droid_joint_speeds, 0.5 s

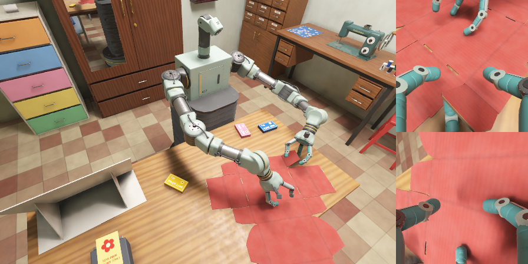R joints 84 16 -85 49 -106 60 -25, 757 -63 31, 45 41 -79, -61 -50 -61, 80, tips 0 -42 147, 35 20 146, -55 30 144. L joints 64 34 -52 71 -102 76 -128, 658 123 53, 28 -75 -60, -71 -58 40, 53, tips 0 41 146, 36 -21 146, -5 -22 136. Torso joints 223. Base. Camera 942 -610 876, -59 37 -71, 53 85 1

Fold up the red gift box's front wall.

[0.00, -0.01, 0.00, -0.02, 0.01, 0.00, -0.02, 0.41, 0.000, 0.000, 0.000, 0.000, 0.000, 0.000, 0.036, -0.013, 0.010, 0.03, 0.15, 0.01, -0.03, 0.10, 0.12, -0.16, 0.55, 0.000, 0.000, 0.000, 0.000, 0.000, 0.000, -0.058, -0.005, 0.022, 0.000, 0.000, 0.000, 0.000]
